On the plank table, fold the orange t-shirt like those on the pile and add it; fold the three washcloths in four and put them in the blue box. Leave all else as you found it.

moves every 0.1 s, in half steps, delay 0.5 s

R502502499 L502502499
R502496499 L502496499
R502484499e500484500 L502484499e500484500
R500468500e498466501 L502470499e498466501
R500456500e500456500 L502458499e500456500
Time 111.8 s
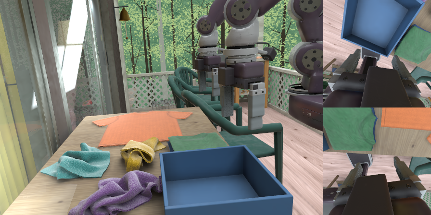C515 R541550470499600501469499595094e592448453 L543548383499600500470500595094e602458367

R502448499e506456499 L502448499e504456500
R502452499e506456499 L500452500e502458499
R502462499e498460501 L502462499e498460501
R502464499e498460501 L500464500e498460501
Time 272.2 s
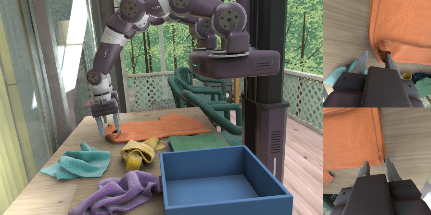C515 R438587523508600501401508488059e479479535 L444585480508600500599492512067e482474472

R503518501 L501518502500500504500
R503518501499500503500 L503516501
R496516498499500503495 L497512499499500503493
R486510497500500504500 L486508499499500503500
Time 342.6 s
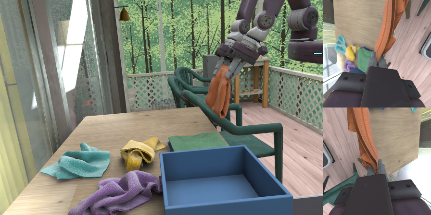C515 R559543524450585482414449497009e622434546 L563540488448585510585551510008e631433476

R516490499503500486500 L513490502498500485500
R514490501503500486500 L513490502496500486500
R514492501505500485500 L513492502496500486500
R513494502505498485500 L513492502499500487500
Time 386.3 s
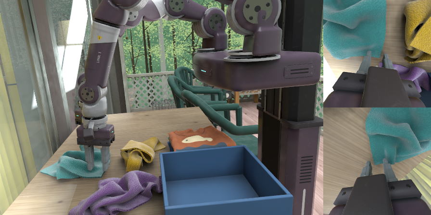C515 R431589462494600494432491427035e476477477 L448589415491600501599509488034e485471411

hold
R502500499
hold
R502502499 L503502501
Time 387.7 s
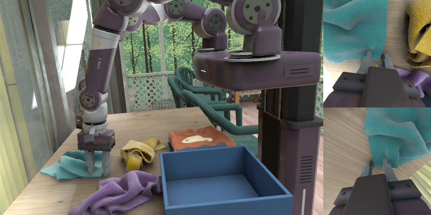C515 R431593462494600494431491428035e475481477 L447592415491600501599509488034e485474412

R498504497501500502487 L498504501500500500494
L497504499
R501504497500500500494 L497504499500500500496
R498504497
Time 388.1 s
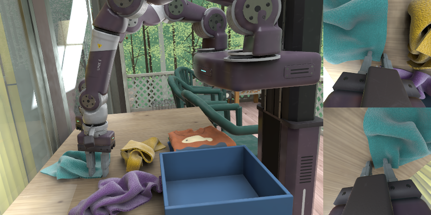C515 R431594461494600494431491428035e475482477 L447593415491600501599509488026e484475412

R499506498500500500496 L498504501500500500496
R499506498 L497506502
R501504497500500500496 L498506501500500500497
R498506497 L498504501
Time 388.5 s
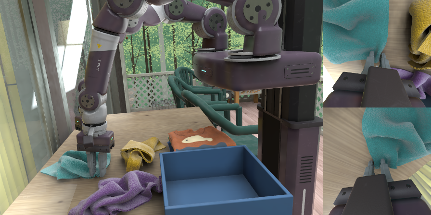C515 R430594461493600494431491428017e475482477 L446593415491600501599509488016e484475412

R499506498500500500497 L500504500500500500497
R501504497 L497506499
R501504497 L497506499
R498506497
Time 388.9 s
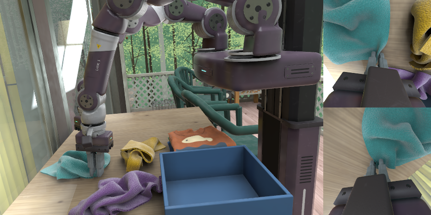C515 R429594460493600494432491428009e475482476 L445593416490600501599510488008e484475412

R498506497 L498506501
R501504497500500500490 L498506501499500498490
hold
R502506499
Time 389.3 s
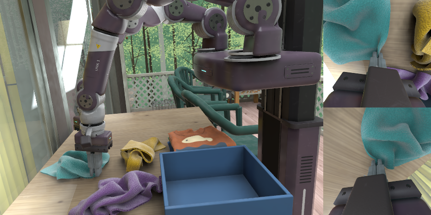C515 R429594460493600494432491428005e475483476 L445593416490600501599510488005e484476412

hold
hold
R503500501 L500498500
R503492501501500497500 L500492500502500499500
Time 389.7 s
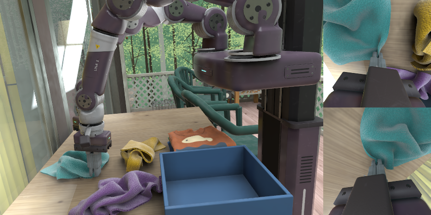C515 R429594459493600494432491428005e475483476 L444593416491600500599509488004e484476412

R502488499 L502488499
R500484500 L502486499
R503486501 L503484501
R503484501499502498500 L501482502
R506474506500512500500 L500476500500496500500
R510464513502524499500 L496464500500494500500
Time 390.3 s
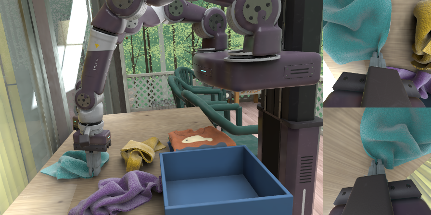C515 R429593459494600494432491428005e475482476 L444592416491600501599509488004e484475412

R511458514502530499500 L497458499500492500500
R512458516503532501500 L496458500500492500500
R510458517503532501500 L494460499500490500500
R511460514503532498500 L494460499499490498500
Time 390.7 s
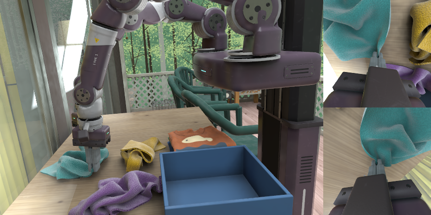C515 R429590459494600494431491428005e475480476 L444589416491600501599509488004e485472411

R511460514502532499500 L496458500499492498500
R511458514503530501500 L496458500500492500500
R510456513502524499500 L498458501500492500500
R508456509501518497500 L498456501
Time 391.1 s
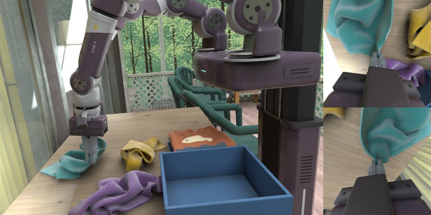C515 R430581462492600496418491443005e477470477 L443580416491600501599509493004e486465411

R507456507499516498500 L498456501501496497500
R508456509499514498500 L498458501501496497500
R508456509499514498500 L501458502499496498500
R508456509499514498500 L499456503500496500500
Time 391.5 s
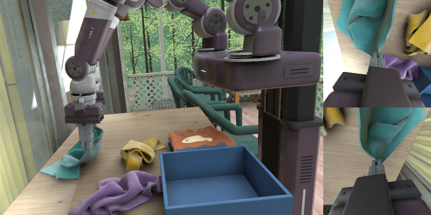C515 R432572465492600499407492464005e480461478 L442571416491600500600509500004e489458411

R508456509500514500500 L499454503502496499500
R510456508502514499500 L500454500501496497500
R509456506501514497500 L500456500499496498500
R507454507499514498500 L498456501500496500500
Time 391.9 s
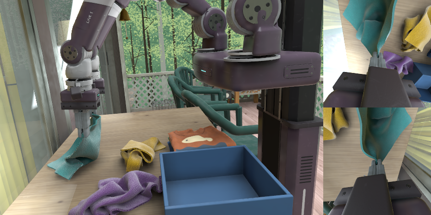C515 R434562467492600499403493475005e483453480 L441561416492600500600508503004e491452411

R504456507 L499456503
R502456508 L500456504
R501456506 L501456506
R501456506 L501456506
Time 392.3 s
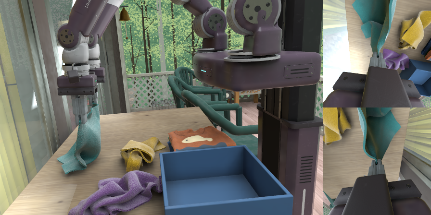C515 R435552469493600500401493486005e487446482 L441551416493600500600507506004e495446411

R501456506 L503456505
R500456504 L502456503
R500456504 L500454504
R500458504 L500460504
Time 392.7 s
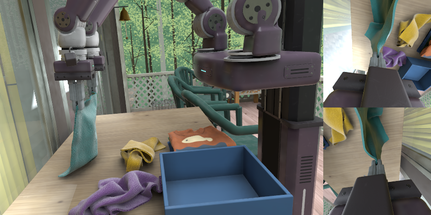C515 R436542470493600500401493491005e491439484 L440541417492600500599508507004e498440411

R502474503 L502476503
hold
hold
L500502500500498500500
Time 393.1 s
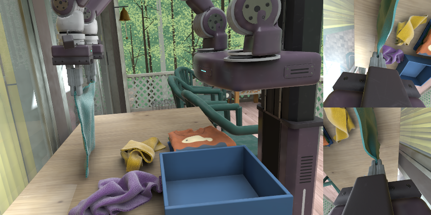C515 R436532472493600500401493491005e495435485 L440531418492600500599508507004e502435411

R503500501500502500500
L503500501
hold
hold
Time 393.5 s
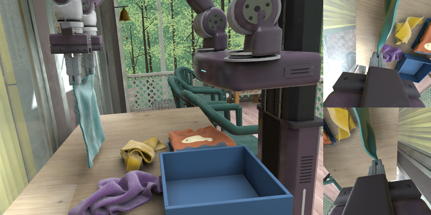C515 R435526472494600500401494491005e497432486 L440525418493600500599507507004e504433411

hold
hold
hold
hold
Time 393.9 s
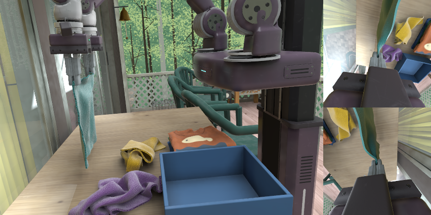C515 R435526472494600500401494492005e497432486 L440525418493600500599507508004e503433411

hold
hold
hold
hold
